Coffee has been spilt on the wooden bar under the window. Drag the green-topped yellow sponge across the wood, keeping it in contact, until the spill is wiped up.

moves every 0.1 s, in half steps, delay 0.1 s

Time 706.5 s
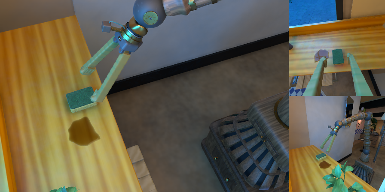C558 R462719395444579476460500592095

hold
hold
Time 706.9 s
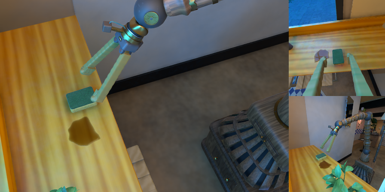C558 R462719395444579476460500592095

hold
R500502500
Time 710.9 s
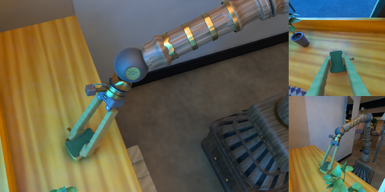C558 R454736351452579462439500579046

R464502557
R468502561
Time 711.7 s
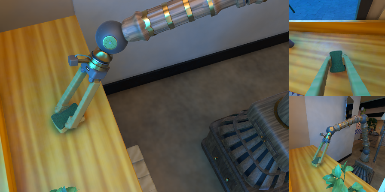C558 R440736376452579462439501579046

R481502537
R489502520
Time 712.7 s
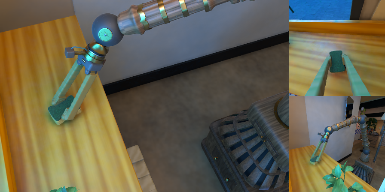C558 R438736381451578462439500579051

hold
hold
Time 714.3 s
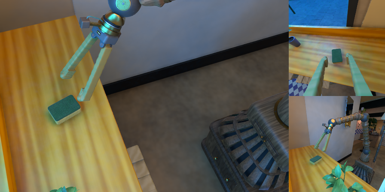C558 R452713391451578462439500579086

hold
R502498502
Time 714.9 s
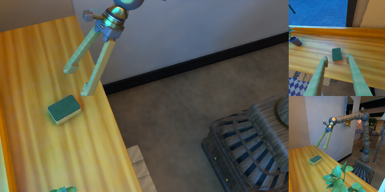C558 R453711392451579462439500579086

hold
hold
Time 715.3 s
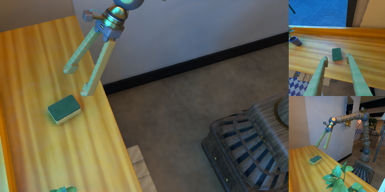C558 R453711392451579462439500579086

hold
hold
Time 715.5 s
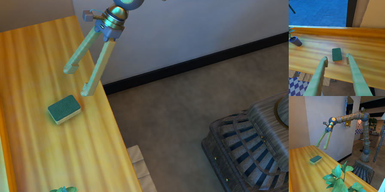C558 R453711392451579462439500579086

hold
hold
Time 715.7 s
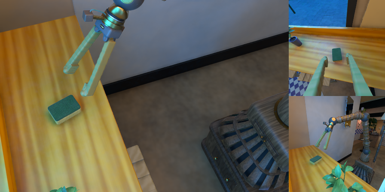C558 R453711392451579462439500579086

hold
hold
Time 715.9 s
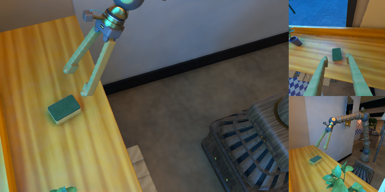C558 R453711392451579462439500579086

done
